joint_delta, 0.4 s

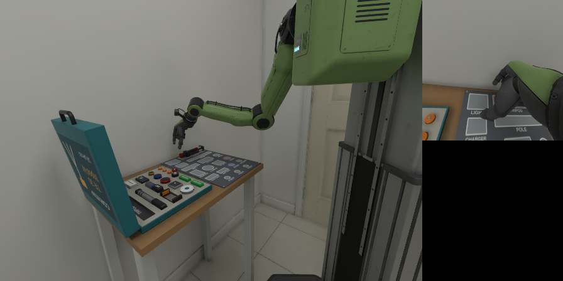R joints 10 27 97 -75 67, 548 -382 899, 26 11 -96, 52 -85 4, 45, tips 15 6 125, 15 87 126, 6 44 74, -10 40 66. Torso joints 771. Base. Camera 313 495 1159, 7 -96 -27, -100 -6 -6

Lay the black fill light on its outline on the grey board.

R500500500501500501t500500500i500500500m500500500r499500500 B500500640
